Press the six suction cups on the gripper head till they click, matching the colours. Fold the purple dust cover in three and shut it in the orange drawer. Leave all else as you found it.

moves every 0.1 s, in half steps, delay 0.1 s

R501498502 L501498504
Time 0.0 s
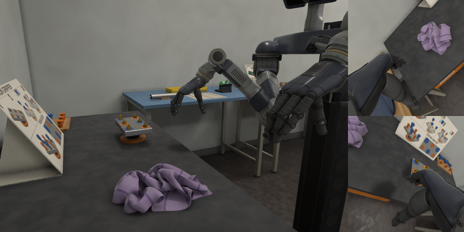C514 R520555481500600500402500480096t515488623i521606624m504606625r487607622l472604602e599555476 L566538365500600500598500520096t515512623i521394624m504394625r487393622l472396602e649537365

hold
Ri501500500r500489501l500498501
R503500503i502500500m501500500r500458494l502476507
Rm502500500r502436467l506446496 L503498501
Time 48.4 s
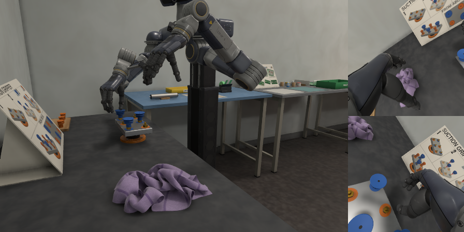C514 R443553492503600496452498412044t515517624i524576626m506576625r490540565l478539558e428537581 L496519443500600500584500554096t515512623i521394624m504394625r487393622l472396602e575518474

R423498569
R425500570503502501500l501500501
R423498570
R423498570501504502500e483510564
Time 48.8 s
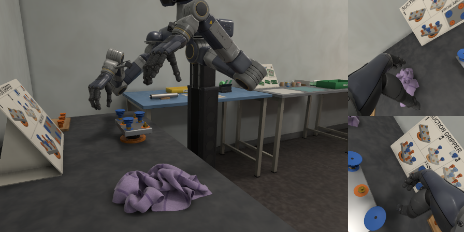C514 R426553506502600497450498413044t515517624i524576626m506576625r490540566l479539559e423542595 L496519443500600500584500554096t515512623i521394624m504394625r487393622l472396602e575518474

R423500570
R423500569503502501500
R423498569503502501500
R423498570503504501500
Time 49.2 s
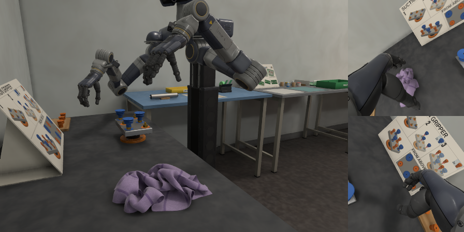C514 R409553521501600498449499414044t515517624i524576626m506576625r490540566l479539559e421545609 L496519443500600500584500554096t515512623i521394624m504394625r487393622l472396602e575518474

R423500570
R423500570502502499500e494498549
R423500570502504499500e494494547
R423498569501504502500
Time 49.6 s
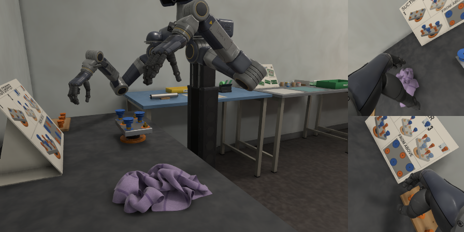C514 R392553536501600499447500415044t515517624i524576626m506576625r490540566l479539559e420546620 L496519443500600500584500554096t515512623i521394624m504394625r487393622l472396602e575518474

R423498569501502502500
R423502570503502501500
R423510570503504501500
R425518568
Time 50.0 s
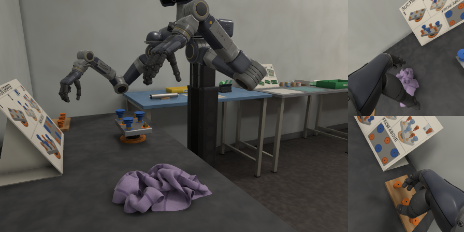C514 R374553551500600500445500417044t515517624i524576626m506576625r490540566l479539559e420545628 L496519443500600500584500554096t515512623i521394624m504394625r487393622l472396602e575518474

R426524565e500494530
R432532563e501494527
R441534555
R454532544
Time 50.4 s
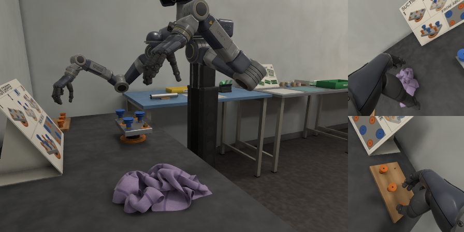C514 R358560564500600500444500417044t515517624i524576626m506576625r490540566l479539559e420544634 L496519443500600500584500554096t515512623i521394624m504394625r487393622l472396602e575518474

R467526531
R478520521
R490510512
hold
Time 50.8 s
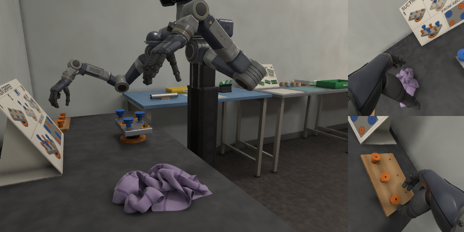C514 R351565570500600500444500417044t515517624i524576626m506576625r490540566l479539559e420544636 L496519443500600500584500554096t515512623i521394624m504394625r487393622l472396602e575518474

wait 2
R501498502
R501502502
R501522502
R501542502
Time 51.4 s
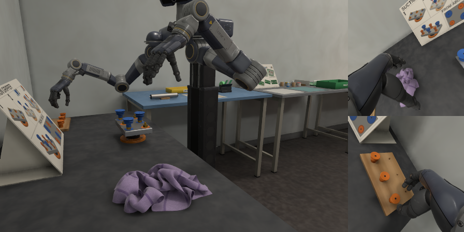C514 R351565571500600500444500417044t515517624i524576626m506576625r490540566l479539559e420544636 L496519443500600500584500554096t515512623i521394624m504394625r487393622l472396602e575518474

R501550502
R503548501
R501538502
R501526502
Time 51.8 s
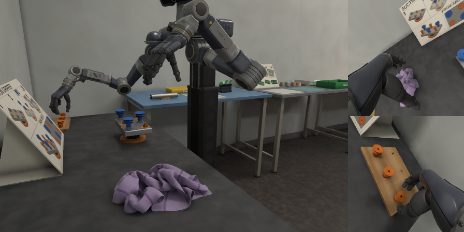C514 R351575571500600500444500417044t515517624i524576626m506576625r490540566l479539559e424548635 L496519443500600500584500554096t515512623i521394624m504394625r487393622l472396602e575518474

R503514501
hold
R501498502
Rt500504500i500495500m500496500
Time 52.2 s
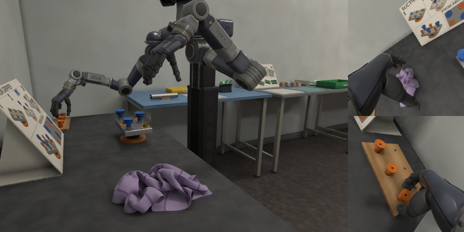C514 R351579571500600500444500417044t515517624i524576626m506576625r490540566l479539559e425549635 L496519443500600500584500554096t515512623i521394624m504394625r487393622l472396602e575518474

Rt500505500i500494500m500495500
Rt500505500i500494500m500495500
Rt500505500i500494500m500495500
Rt500504500i500494500m500495500
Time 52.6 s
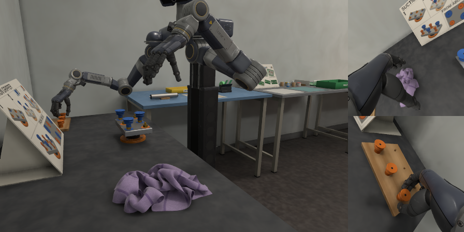C514 R351579571500600500444500417034t515522624i524570626m506571625r490540566l479539559e425549635 L496519443500600500584500554096t515512623i521394624m504394625r487393622l472396602e575518474

Rt500504500i500494500m500495500
Rt500505500i500494500m500495500
Rt500505500i500494500m500495500
Rt499500500i500498500m500495500
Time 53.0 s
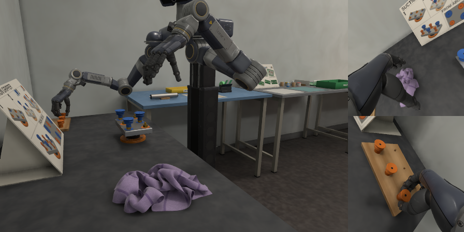C514 R351579571500600500444500417023t515526625i524564626m506565625r490540566l479539559e425549635 L496519443500600500584500554096t515512623i521394624m504394625r487393622l472396602e575518474

Ri499499499m500495500
Rt500506499i499495499m500498500
Rt502516496i499491498m500496498r500500498l500500498
Rt502521494i499490497m499495497r500500497
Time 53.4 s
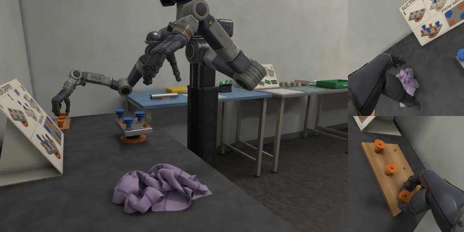C514 R351579571500600500444500417021t515526625i524562626m506562626r490540566l479539559e425549635 L496519443500600500584500554096t515512623i521394624m504394625r487393622l472396602e575518474

Rt502519495i498490497m499494497l501500497
Ri498489496m499493496r500500497
Rm500493497r500500497l501501498
Rt502515496i498488496l500500498
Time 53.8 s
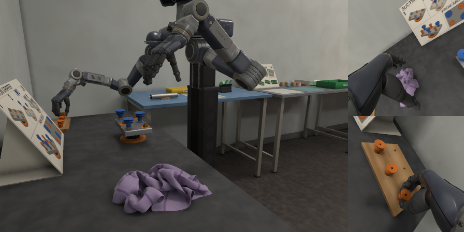C514 R351579571500600500444500417016t515530624i525561626m506561625r490540563l479539556e425549635 L496519443500600500584500554096t515512623i521394624m504394625r487393622l472396602e575518474

Rr500500497l500500498
hold
Ri497490497r500501497l500501498
hold
hold
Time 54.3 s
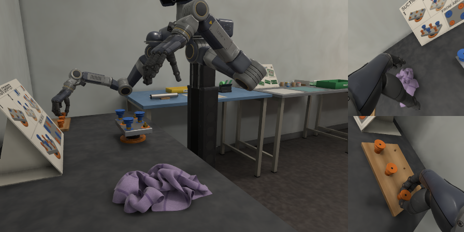C514 R351579571500600500444500417015t515531624i524560626m506560624r490540559l479540554e425549635 L496519443500600500584500554096t515512623i521394624m504394625r487393622l472396602e575518474

Rr500501498l500501498
hold
hold
R501476504r499501499
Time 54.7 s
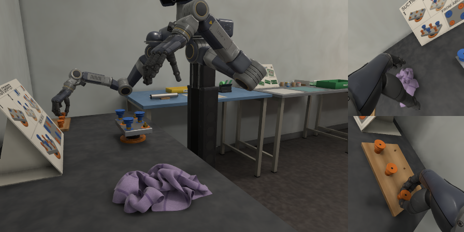C514 R351579570500600500444500417014t515531624i523560626m506560624r490542557l478541551e425549635 L496519443500600500584500554096t515512623i521394624m504394625r487393622l472396602e575518474

R505452502e486484507
R521430494e484482510
R541418483e487484505
R561422474500500500500t502515495i499490496r500501499
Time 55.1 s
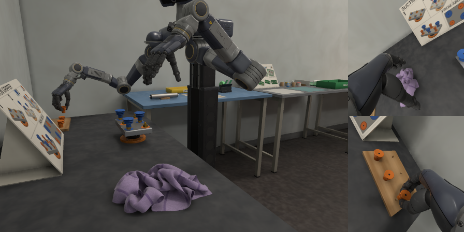C514 R354568570500600500444500417014t515531624i523560626m506560624r490542556l478541551e423547637 L496519443500600500584500554096t515512623i521394624m504394625r487393622l472396602e575518474

R575434466t502517494i498488496m500493497
R584450463t502520494m500492497
R590464461500498500500t502520493i498487495
R594480459499496498500
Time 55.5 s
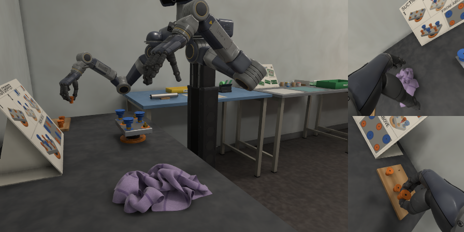C514 R371554562499600500444499417013t515532624i524560626m506560624r490543556l478541551e422547636 L496519443500600500584500554096t515512623i521394624m504394625r487393622l472396602e575518474

R597490456499496498500m499491496e507512485
R595494457
R598496458500496500500
R598496458
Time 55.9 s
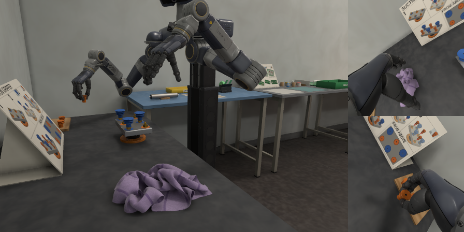C514 R392552552499600500446499416012t514532624i525559625m506560624r490543556l478541551e425550632 L496519443500600500584500554096t515512623i521394624m504394625r487393622l472396602e575518474

R596496459499496498500
R595496457501496497500
R595498457502496499500
R596498459500496500500e495496457
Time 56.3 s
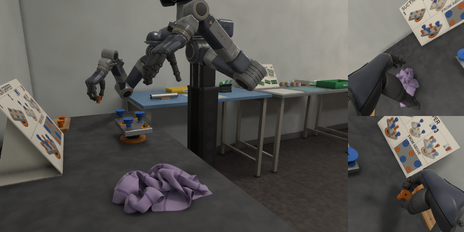C514 R413552542500600500448500414012t514533624i525559625m506560624r490543556l478541551e426552625 L496519443500600500584500554096t515512623i521394624m504394625r487393622l472396602e575518474

R596498459
R596496459499496498500
R598496458
R596496459500496500500
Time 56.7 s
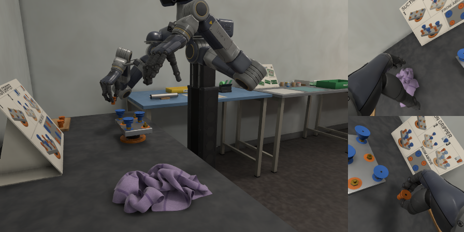C514 R434551533500600500451500413011t514533624i525559625m506560624r490543556l478541551e425551613 L496519443500600500584500554096t515512623i521394624m504394625r487393622l472396602e575518474

R592496460500496500500
R581498466e508482435
R568496471498498501500
R550498480t504519493
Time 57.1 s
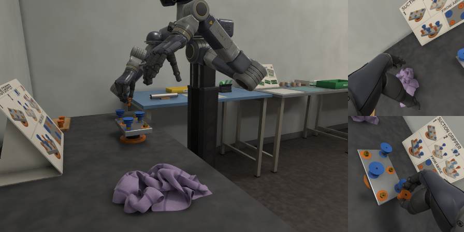C514 R453551524500600500452500412011t514533624i525559625m506560624r490543556l478541551e427548598 L497519443500600500584500554096t515512623i521394624m504394625r487393622l472396602e575518474

R536498487499498498500t504516495i497489496m500493497
R519498495499498498500t503512497i497491497m500495498
Ri497490497
Rt502513496
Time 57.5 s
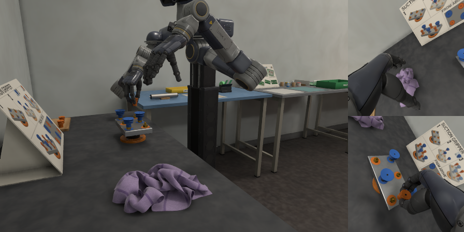C514 R459550521500600500453500412012t515532624i524559625m506559624r490543556l478541551e429546591 L496519443500600500584500554096t515512623i521394624m504394625r487393622l472396602e575518474

hold
R499502504
R499516503499500496500
R499530503496500495500
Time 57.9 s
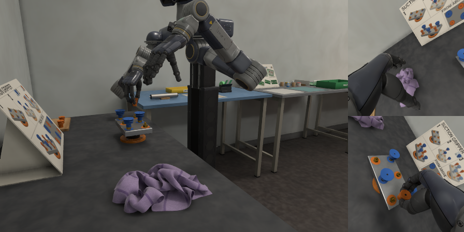C514 R459551521501600500453500412013t515532624i524559626m506559624r490543556l478541551e429546591 L496519443500600500584500554096t515512623i521394624m504394625r487393622l472396602e575518474

R497536503496500495500
R497536503496500495500
R499530503
R501520502
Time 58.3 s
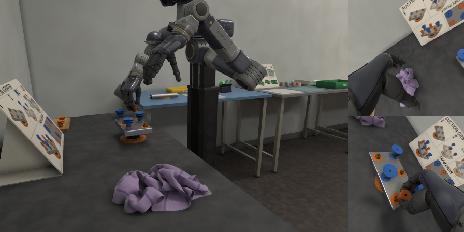C514 R459559521505600497453500412014t515531624i524560626m506559625r490543556l478541551e432552598 L496519443500600500584500554096t515512623i521394624m504394625r487393622l472396602e575518474

R501514502
R501514504t502518495i497488496
Rt502520494i497486495m500494497
Rt502516496i498488496m501496498
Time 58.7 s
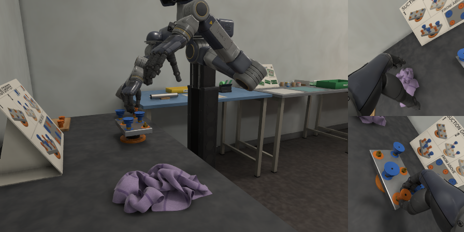C514 R459562521505600497453500412016t515530624i524561626m505560625r490543556l478541551e433554601 L497519443500600501584500554096t515512623i521394624m504394625r487393622l472396602e575518474

hold
Ri497487495
R501500502t502519494i496486495m500494497
R501504502t503523492i496484494m499492496
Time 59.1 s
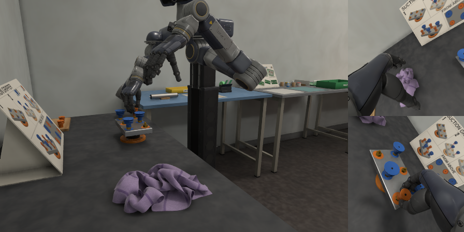C514 R459562521505600497453500412016t515530625i525561626m506560625r490543556l478541551e433555601 L496519443500600500584500554096t515512623i521394624m504394625r487393622l472396602e575518474

R501508504
R499512504t504525490i497483493m500491496
R499516503t504528489i496481493m500490496e498502507
R499518503t505531487i496480492m500489495
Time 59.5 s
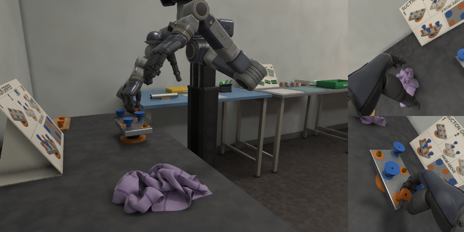C514 R459563521505600496453499412015t515530624i525561626m506560624r490543556l478541551e434555602 L497519443500600500584500554096t515512623i521394624m504394625r487393622l472396602e575518474

R499520503t505532487i495479492m499488495
Rt504533486i496481493m499487494
hold
hold
R499514503t503525491i497485495m500491496
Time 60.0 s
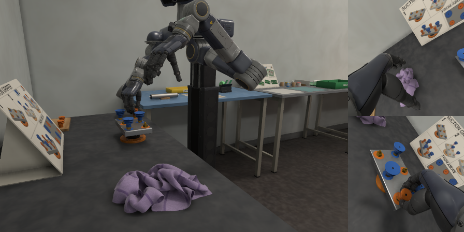C514 R459563521504600496454498411015t514530624i524561626m505559624r490543556l478541551e433555603 L497519443500600500584500554096t515512623i521394624m504394625r487393622l472396602e574518474

R499508503t501509498i499495499m500497499
R501502502t500499500i499501500m500501500
R501498502t500498500i499502500m500502500
R501498504t500498500i499503500m500503500
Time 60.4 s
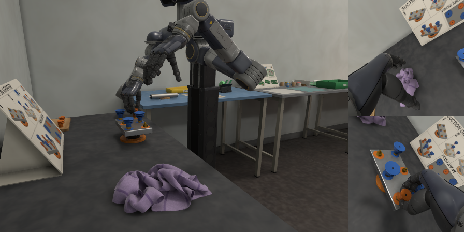C514 R459563521505600497453499411017t514529624i525562626m504560624r490543556l478541551e433555602 L496519443500600500584500554096t515512623i521394624m504394625r487393622l472396602e574518474

R501494504t500497500i500504500m500504500
R501474504t501489500i500514499m501514501r500498504l500500503
R493454505t501489500i500514499m501514501r500499503l500499503
R461452514500502500500t501493500i500509499r500498507l501498506
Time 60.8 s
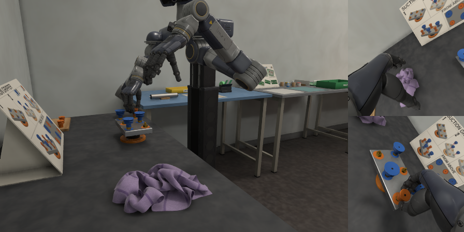C514 R459561521505600497453500412028t514524624i524568626m505566624r490543556l478541551e432553600 L496519443500600500584500554096t515512623i521394624m504394625r487393622l472396602e574518474

R426462525503504501500m501504500r500500504l500499504
R405478532i500499500r500500504l500500503e472490546
R396492536501504502500r500500502l500500502e477498559
R394498536501504502500r500500502e485502559
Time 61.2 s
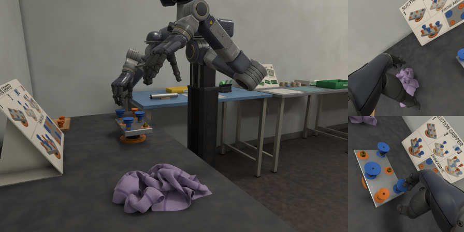C514 R445553525504600498452500412045t515517624i524577625m506576625r490541563l478540557e427550604 L496519443500600500584500554096t515512623i521394624m504394625r487393622l472396602e575518474

R396500536503504501500e489500553
R396500536503504501500r500500502l501500501e490496548
R396500536501504502500r500499501
R396500536501504504500r500499501
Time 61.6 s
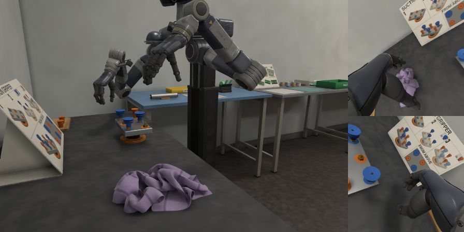C514 R422553532503600499449501414045t515517624i524576625m506576625r490541565l478540558e424550616 L496519443500600500584500554096t515512623i521394624m504394625r487393622l472396602e575518474

R393498535501506504500l500499501
R393498535
R396500536501504502500
R398508535503504501500
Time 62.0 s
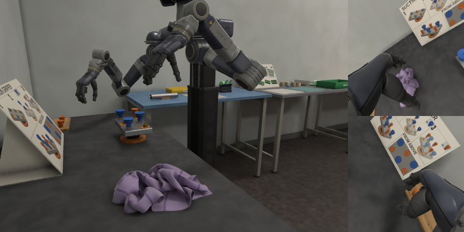C514 R398553539502600500446501416045t515517624i524576625m506576625r490540566l479539560e422548623 L496519443500600500584500554096t515512623i521394624m504394625r487393622l472396602e575518474

R398514535501504504500e484480521
R400524534501504502500
R403532533
R419536528
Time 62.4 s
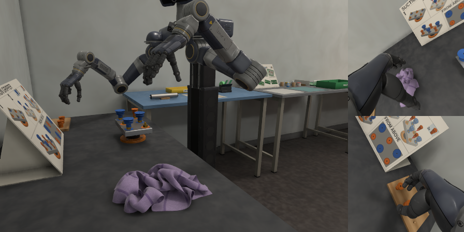C514 R375556547501600502444502417045t515517624i524576625m506576625r490540566l478539560e419544627 L496519443500600500584500554096t515512623i521394624m504394625r487393622l472396602e575518474

R436536523499500503500
R456528518
R469520514
R484510508
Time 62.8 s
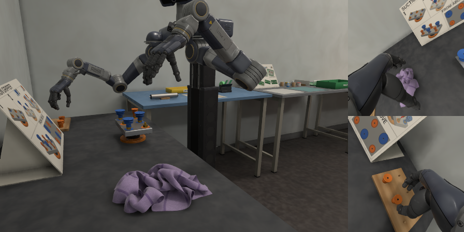C514 R360563551501600502444502417045t515517624i524576625m506576625r490540566l478539560e418543628 L496519443500600500584500554096t515512623i521394624m504394625r487393622l472396602e575518474

hold
hold
hold
hold
R503522501498500501500
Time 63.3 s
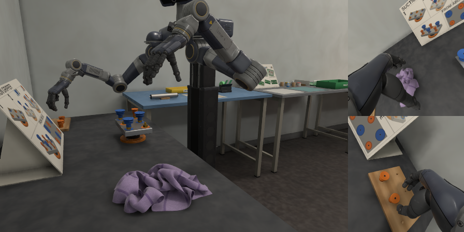C514 R358565552500600502444502417045t515517624i524576625m506576625r490540566l478539560e418543628 L496519443500600500584500554096t515512623i521394624m504394625r487393622l472396602e575518474

R503544501
R503554501498500501500
R503550501
R501538504
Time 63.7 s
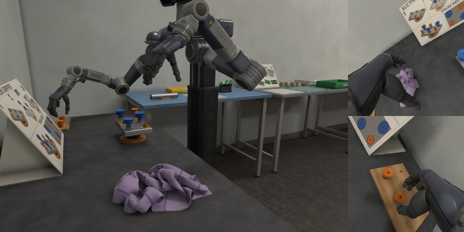C514 R358574552500600500444500417045t515517624i524576625m506576625r490540566l478539560e421547628 L496519443500600500584500554096t515512623i521394624m504394625r487393622l472396602e575518474

R501526504
R501514502
hold
hold
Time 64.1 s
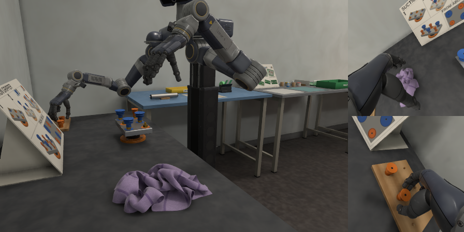C514 R358579552500600500444500417045t515517624i524576625m506576625r490540566l478539560e423549628 L496519443500600500584500554096t515512623i521394624m504394625r487393622l472396602e575518474

Rt500504500i500496500m500496500
Rt500505500i500495500
Rt500505500i500495500m500496500
Rt500504500i500495500m500496500
Rt500504500i500495500m500496500
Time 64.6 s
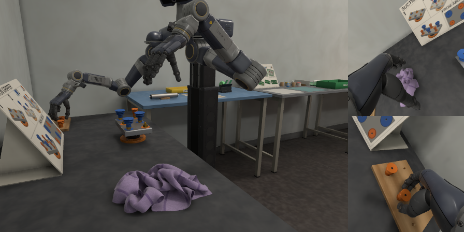C514 R358579552500600500444500417035t515521624i524571625m506572625r490540566l478539560e423549628 L496519443500600500584500554096t515512623i521394624m504394625r487393622l472396602e575518474

Rt500504500i500495500m500496500
Rt500504500i500495500m500496500
Rt500504500i500495500m500496500
Rt500504500i500495500m500496500
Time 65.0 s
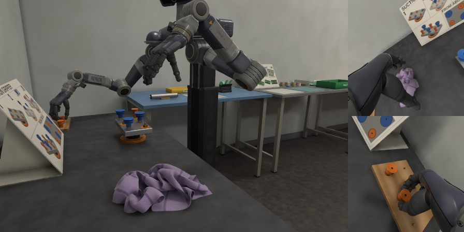C514 R358579552500600500444500417026t515526624i524565625m506567625r490540566l478539560e423549628 L496519443500600500584500554096t515512623i521394624m504394625r487393622l472396602e575518474

Rt500499500i500499500m500496500
Rt500499500m500496501
Rm500496501
Ri500501500m500495500
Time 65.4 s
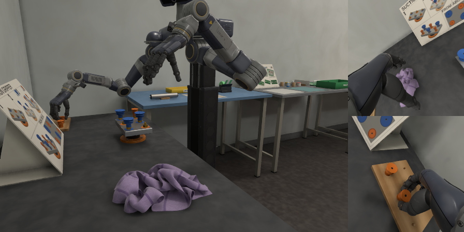C514 R358579552500600500444500417023t515525625i524564626m506563626r490540566l478539560e423549628 L496519443500600500584500554096t515512623i521394624m504394625r487393622l472396602e575518474

Rt500503500i500499500m500499499
Rt501510498i499495499m500497498r500500499l501501499
Rt501513497i499494499m500496498r500500497l501500497
Rm500495498
